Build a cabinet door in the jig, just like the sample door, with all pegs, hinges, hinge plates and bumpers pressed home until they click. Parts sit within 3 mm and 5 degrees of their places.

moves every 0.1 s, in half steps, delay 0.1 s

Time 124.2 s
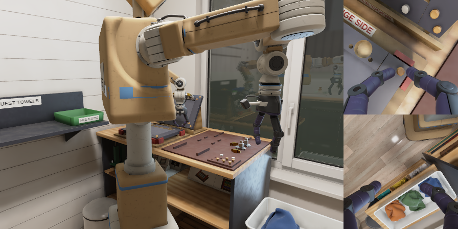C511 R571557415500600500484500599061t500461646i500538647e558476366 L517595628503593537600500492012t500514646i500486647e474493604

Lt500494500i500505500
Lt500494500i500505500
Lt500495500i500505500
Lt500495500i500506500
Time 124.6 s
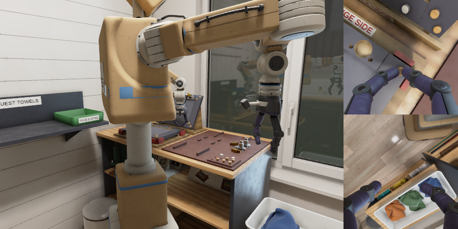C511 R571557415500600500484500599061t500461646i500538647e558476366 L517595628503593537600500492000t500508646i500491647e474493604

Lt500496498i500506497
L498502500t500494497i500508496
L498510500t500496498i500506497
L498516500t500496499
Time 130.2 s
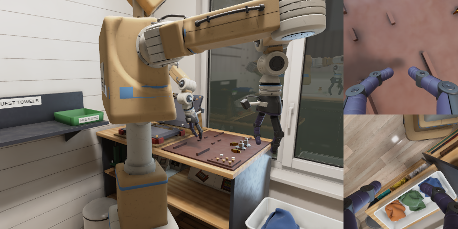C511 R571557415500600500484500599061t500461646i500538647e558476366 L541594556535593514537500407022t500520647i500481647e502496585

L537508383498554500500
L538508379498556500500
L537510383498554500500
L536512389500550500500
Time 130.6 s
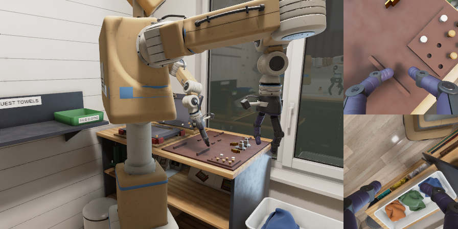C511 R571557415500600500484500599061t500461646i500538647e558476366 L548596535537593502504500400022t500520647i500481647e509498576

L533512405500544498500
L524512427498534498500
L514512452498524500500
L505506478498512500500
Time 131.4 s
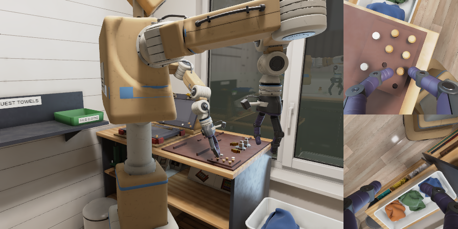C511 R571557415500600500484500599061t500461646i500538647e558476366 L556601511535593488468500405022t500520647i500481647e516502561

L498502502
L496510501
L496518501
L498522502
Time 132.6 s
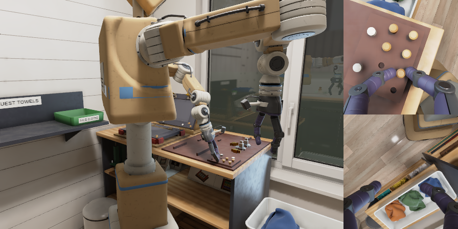C511 R571558415500600500484500599061t500461646i500538647e558476366 L556607511535593488468500405011t500515646i500487646e515506560

L497494503
L497486503t500493497
L498476502t500492497i500507497
L498470500i500509497
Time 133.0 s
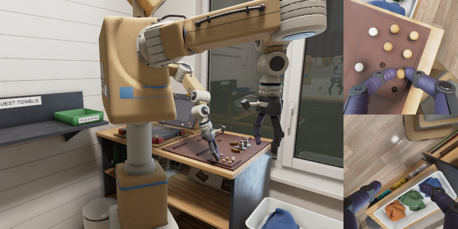C511 R571558415500600500484500599061t500461646i500538647e558476366 L556605511536593488468500405010t500513645i500486646e515505560

L494466511500496500500t500493498i500511496
L484466529500490500500
L472470555500482500500
L462474584500472500500t500492497i500512495
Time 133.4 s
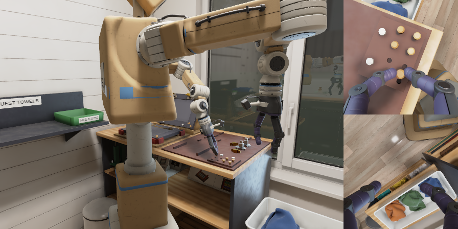C511 R571558415500600500484500599061t500461646i500538647e558476366 L555599515536593489472500404009t500513646i500487646e515501564

L451482604500464500500i500513495
L450486610500462500500t500490496i500515494
L447486613502462500500t500489495i500516493e450480571
L447488615502460500500t500488495i500517492e445480568
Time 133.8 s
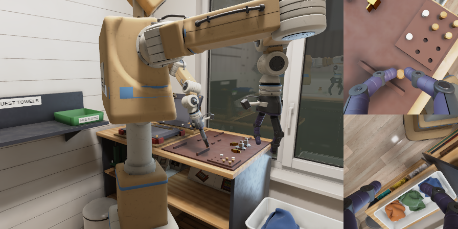C511 R571557415500600500484500599061t500461646i500538647e558476366 L544595539538592500500500400008t500513646i500487645e504497582

L449490616500460500500t500487494i500519491e435484564
L449492616500460502500e422494567
L447492615500460502500t500492497i500513495e410502565
L447492615502460500500t500496499i500508498
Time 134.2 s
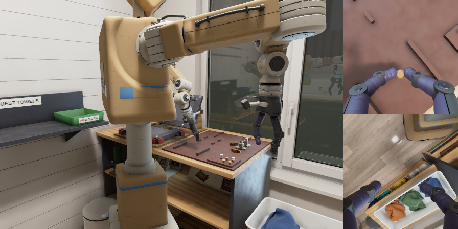C511 R571557415500600500484500599061t500461646i500538647e558476366 L534593563536593510529499404008t500512645i500487645e488495596

L449494614502462500500
L449494614502460500500t500495498i500508497
L449494614500460500500i500507497
L449496614500460500500t500495498i500506497
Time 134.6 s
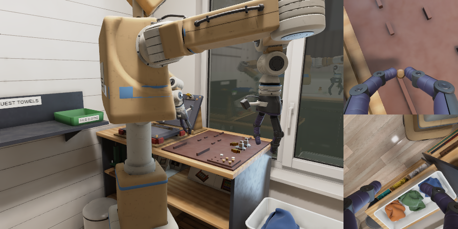C511 R571557415500600500484500599061t500461646i500538647e558476366 L523593587531593520554500416009t500513646i500487646e470493605

L449496614500460500500t500496499i500506498
L451498612502462500500i500506498
L452498610502462500500
L453500605502464500500
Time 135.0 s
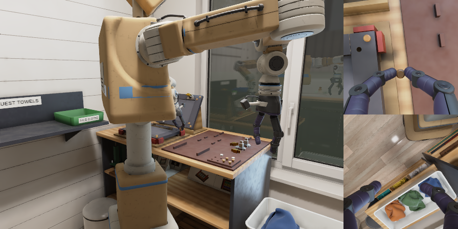C511 R571557415500600500484500599061t500461646i500538647e558476366 L514593610525593528575500433010t500513646i500486646e456492607

L461502586502470500500
L473506560502478500500
L485506534502488498500i500505498
L493502513t500497498
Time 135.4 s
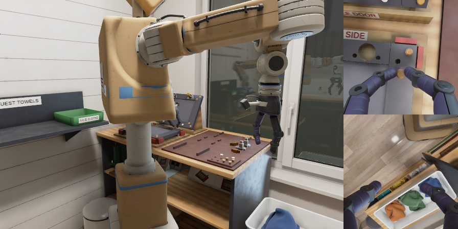C511 R571557415500600500484500599061t500461646i500538647e558476366 L508594624520593532584500446010t500513646i500486646e452492608

L496498501500498500500t500497499
hold
Lt500496499i500506498
L502496500t500495498i500507497
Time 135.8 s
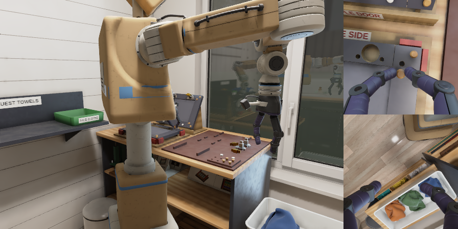C511 R571557415500600500484500599061t500461646i500538647e558476366 L507595625520593532585500447010t500514646i500487646e452492608

L509498506498500500500i500507498
L512500511
L510502510498500500500
L505504505498500500500
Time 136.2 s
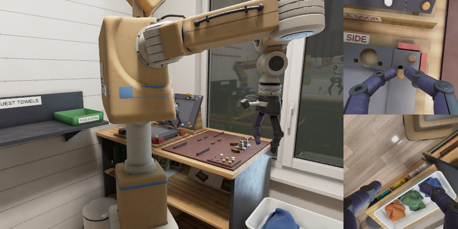C511 R571557415500600500484500599061t500461646i500538647e558476366 L509595627520593531585499447010t500513646i500486646e454492608

L502504500
L500504498t500496499i500506498
L498504498
L498506498t500497499
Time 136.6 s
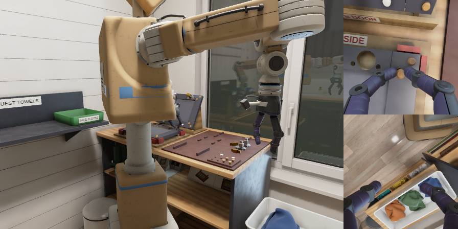C511 R571557415500600500484500599061t500461646i500538647e558476366 L510597627520593530585499447010t500513646i500486646e455493607

L498506500
L498504500t500498499i500503499
L498500498t500499500i500500501
Lt500502500i500498500
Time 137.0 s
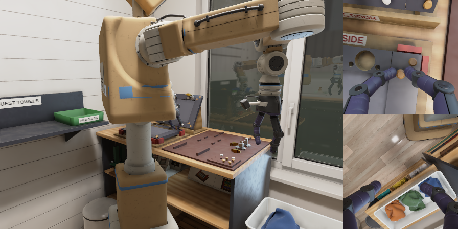C511 R571557415500600500484500599061t500461646i500538647e558476366 L510598627520593530585499447011t500514646i500486646e455494607

Lt500504500i500497500
Lt500503500
hold
Lt500501500
hold
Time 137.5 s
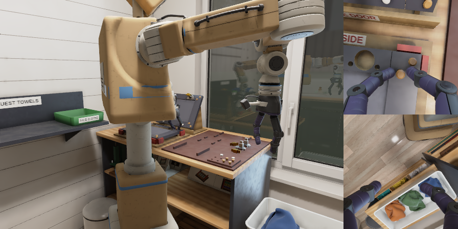C511 R571557415500600500484500599061t500461646i500538647e558476366 L510598627520593530585499447017t500517646i500483646e455494607

L498492498
L498484498
L498480498
L498480500
L498482500
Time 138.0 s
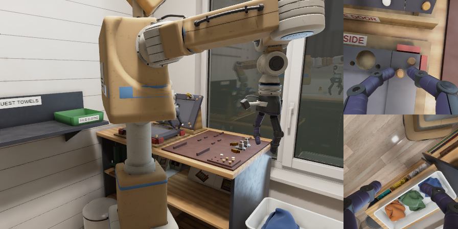C511 R571557415500600500484500599061t500461646i500538647e558476366 L510596627520593530585499447018t500518646i500483646e454493607

hold
hold
hold
Lt500494499i500505500
hold
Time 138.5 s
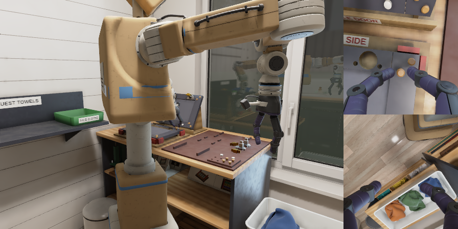C511 R571557415500600500484500599061t500461646i500538647e558476366 L510594627520593530585499447018t500518646i500483646e454492608

Lt500494500
Lt500496500i500505500
Lt500496500i500505500
Lt500495500i500505500
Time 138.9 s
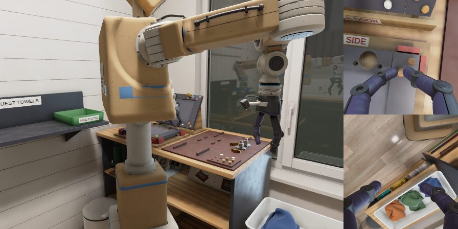C511 R571557415500600500484500599061t500461646i500538647e558476366 L510594627520593530585499447004t500510646i500489647e454492608

Lt500495500i500505500
Lt500499500i500501500
L498502498t500492496i500512494
L497510495502500502500t500495497i500509496
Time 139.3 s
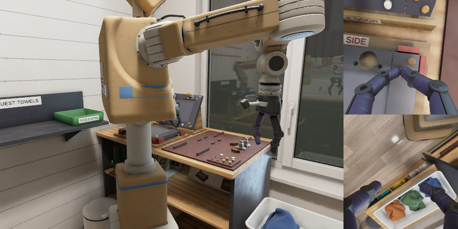C511 R571557415500600500484500599061t500461646i500538647e558476366 L510594627520593530585499447000t500507646i500492647e454492608

L495516495t500497499i500506498
L495520495t500494497i500510496
L495524497t500494498i500511495
L493532496t500493498i500513495
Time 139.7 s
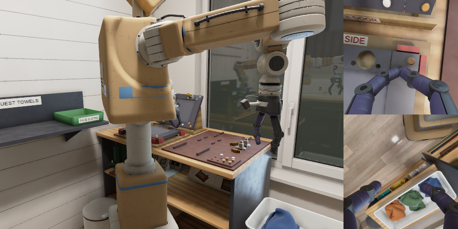C511 R571557415500600500484500599061t500461646i500538647e558476366 L510596627520593531585500448000t500505644i500492647e455493607

L492534498t500493498i500515494
L490534498t500493498i500518493
Lt500493497i500519492
Lt500493497i500521491
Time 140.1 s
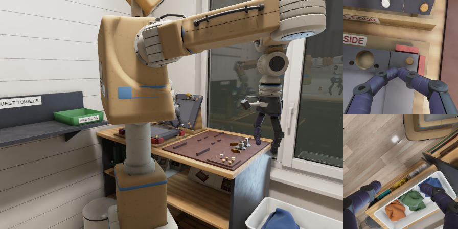C511 R571558414500600500484500599061t500461646i500538647e559476367 L511596626520593532585499448000t500502643i500490647e456494607

hold
L488528499t500491497i500523490
L490518500t500490496i500524489
L491512502i500525488
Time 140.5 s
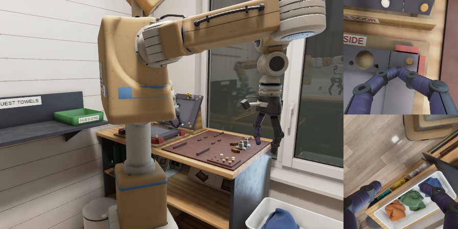C511 R571558414500600500484500599061t500461646i500538647e559476367 L511596627520593532585499448000t500503643i500490647e456494607

L493514505t500488495i500526487
L491514504t500487494i500527486
L487516503i500528485
L485516503t500486493i500529484
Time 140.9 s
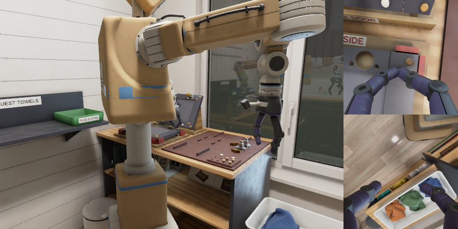C511 R571558414500600500484500599061t500461646i500538647e558476366 L511596627520593531585499447000t500503644i500491647e455493607

L484516501t500485492i500530483
L484518497t500484492i500531482
L487518495t500483491i500532481
L489518494t500483490i500533480
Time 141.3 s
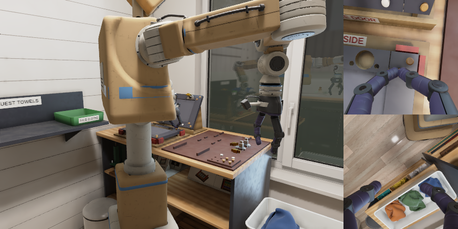C511 R571558415500600500484500599061t500461646i500538647e558476366 L510596627520593531585499447000t500503644i500491647e455493607

L493518494t500482490i500534479
L497518497t500481489i500535478
L498518500i500536477
L497520503t500482489i500537476
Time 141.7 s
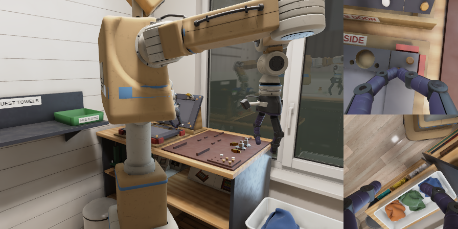C511 R571557415500600500484500599061t500461646i500538647e558476366 L510596626520593532585500448000t500501643i500491647e455493607

L495520505t500481489i500538475
L493522505i500539474
L491524502t500480488i500540473
L490528500t500479487i500541471
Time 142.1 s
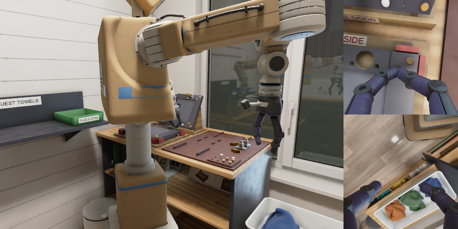C511 R571558414500600500484500599061t500461646i500538647e558476367 L510596627519593531585500448000t500501643i500490647e456494607

L490532498
Lt500478486i500543469
L490532498
hold
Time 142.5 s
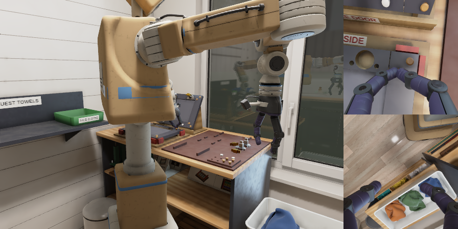C511 R571557414500600500484500599061t500461646i500538647e559476367 L510596627520593532585500448000t500501642i500490647e456494607

hold
L490522500
L490514500
L493514503
L495514505
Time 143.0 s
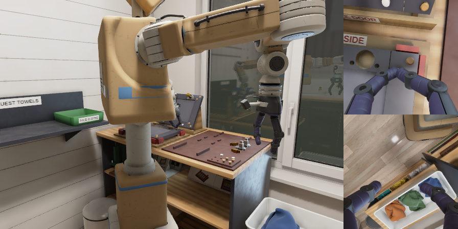C511 R571558415500600500484500599061t500461646i500538647e559476367 L510596627520593531585500448000t500500642i500491647e455494607

L493512505t500480487
L489510502
L488510499
L487510495
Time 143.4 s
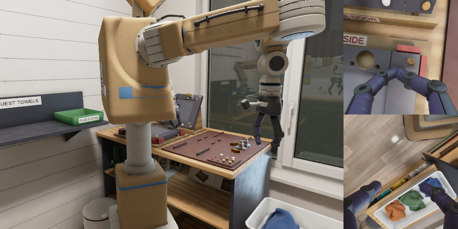C511 R571557415500600500484500599061t500461646i500538647e558476366 L510597627519593531585500447000t500499641i500490647e455494607

L489510494
L491512492
L495512493
L499512494
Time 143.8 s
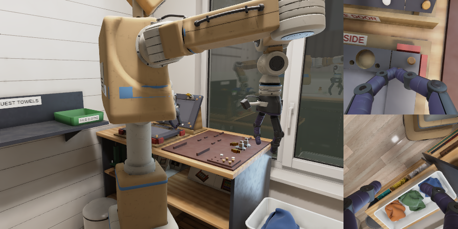C511 R571557415500600500484500599061t500461646i500538647e558476366 L510597627520593531585500448000t500499641i500490647e455494607

L501512496
L500512498
L500512502
L497514503
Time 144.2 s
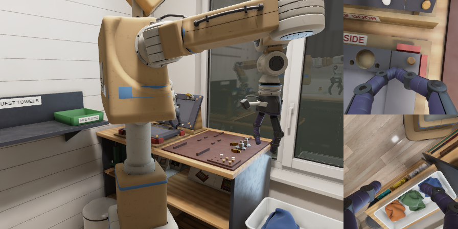C511 R571557415500600500484500599061t500461646i500538647e558476366 L510597627519593531585500448000t500499641i500490647e456494607

L495516503
L494520499
L493522496
L493522494
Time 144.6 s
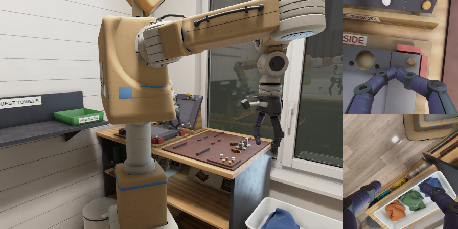C511 R571557415500600500484500599061t500461646i500538647e558476366 L510597627519593531585500448000t500498641i500490647e456494607

hold
Lt500482489
hold
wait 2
L491522492
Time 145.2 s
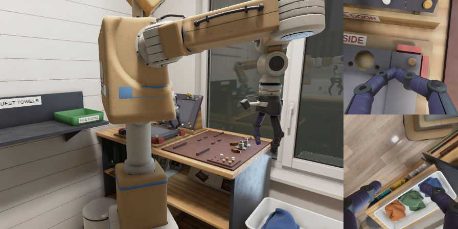C511 R571557415500600500484500599061t500461646i500538647e558476366 L510598627519593532585500448000t500498641i500490647e456495607

L491526492
L491528492
L491524492i500543470
L491506492t500492495i500533479
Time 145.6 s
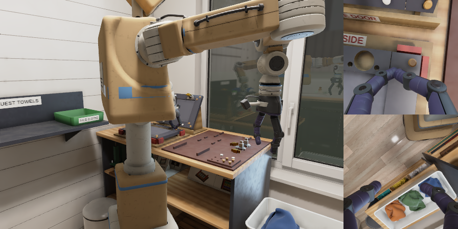C511 R571557414500600500484500599061t500461646i500538647e558476366 L510599627520593532585500448000t500497640i500489647e456495607

L492486490t500509503i500511493
L501470478498504502500t500520506i500493499
L515460458500508500500t500518504i500490500
L532468429500516500500
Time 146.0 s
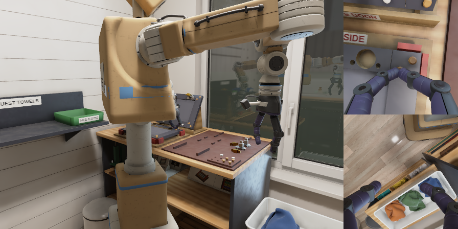C511 R571557415500600500484500599061t500461646i500538647e558476366 L510595625519593530584500446004t500511645i500490645e455493607

L548480402500522498500e546496496
L554492389500526500500e570500490
L558496382500528500500e583504483
L558498382500528500500
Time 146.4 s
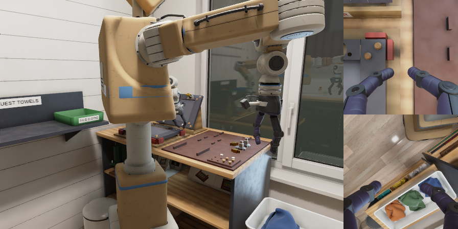C511 R571557415500600500484500599061t500461646i500538647e558476366 L520592605524593527575500434021t500519646i500481647e466493606

L558500380500530500500
L557502379500530500500
L556504381500528500500
L556506381500528500500
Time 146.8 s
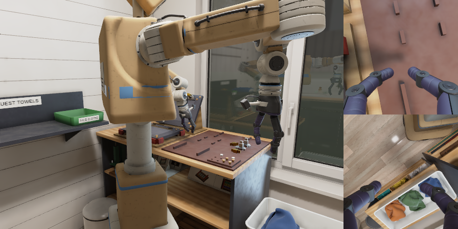C511 R571557415500600500484500599061t500461646i500538647e558476366 L531593584529593523561501421021t500519646i500481647e480495601

L560506382500528500500e591516436
L560506382498528498500e584512430
L556506381498528498500
L556506381500530500500
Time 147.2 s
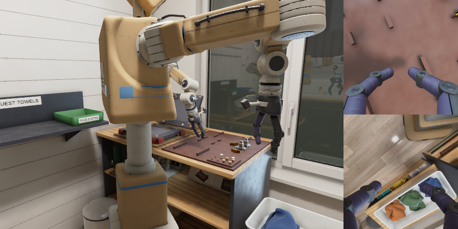C511 R571557415500600500484500599061t500461646i500538647e558476366 L544594560533593517545500411021t500519646i500481647e499498588

L558506382500530500500
L558508382500528498500
L555510385498528498500
L552512390498528498500
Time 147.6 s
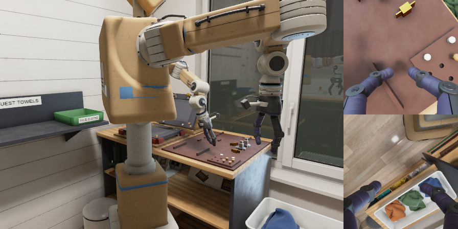C511 R571557415500600500484500599061t500461646i500538647e558476366 L556596535536593510526501403021t500519646i500481647e512502570

L548512402498524498500
L536512428500518498500
L523512452500512498500
L511508478498506498500
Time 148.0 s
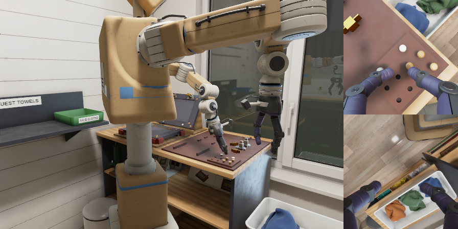C511 R571558415500600500484500599061t500461646i500538647e558476366 L567600513537593504508501400021t500519646i500481647e518505551

hold
hold
L495496503500500500500
hold
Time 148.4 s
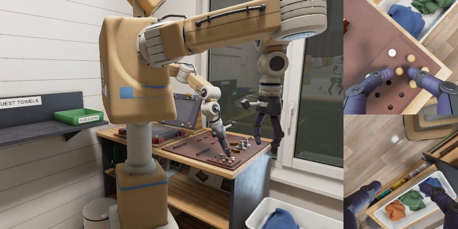C511 R571557415500600500484500599061t500461646i500538647e558476366 L568601512538593503507500400021t500519646i500481647e518506550

hold
hold
L498498502
L498502502
L497512503
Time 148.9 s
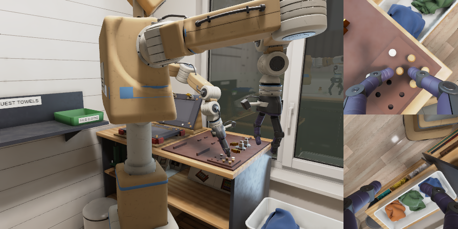C511 R571557415500600500484500599061t500461646i500538647e558476366 L568601512537593503507500400021t500519646i500481647e518506550

L497518503
L497522503
L498518502
L496514501
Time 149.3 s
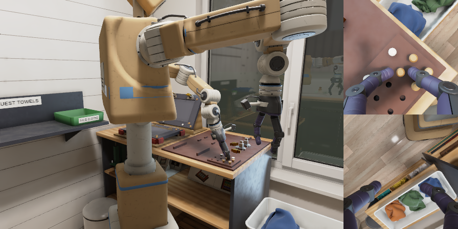C511 R571558415500600500484500599061t500461646i500538647e558476366 L568606512537593503507500400021t500519646i500481647e518509549

L496508501t500496500i500505500
hold
Lt500496500i500505500
Lt500496499i500507498
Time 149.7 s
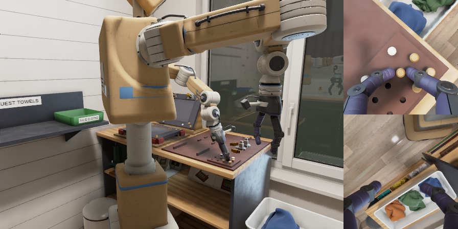C511 R571557415500600500484500599061t500461646i500538647e558476366 L568607512538593503507501400014t500516646i500484647e518509549

Lt500485494i500523490
Lt500476488i500534480
L497494503t500479490i500529484
L496486501t500486494i500521490
